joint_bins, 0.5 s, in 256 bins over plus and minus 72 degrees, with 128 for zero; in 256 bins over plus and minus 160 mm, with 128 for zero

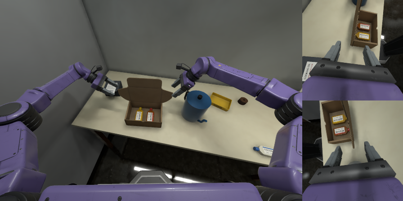R joints 98 47 76 86 101 73 -75, 579 -146 217, 6 53 -85, 100 -9 1, 70. L joints 86 43 81 54 116 94 -123, 616 229 188, -7 -75 -65, -100 10 0, 70. Torso joints 744. Base. Camera 125 -1 703, 61 -1 -79, -1 -100 0

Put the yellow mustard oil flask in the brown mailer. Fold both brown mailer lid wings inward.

120 121 127 124 128 118 131 134 121 124 130 132 131 115 135 135 128 128 128 128
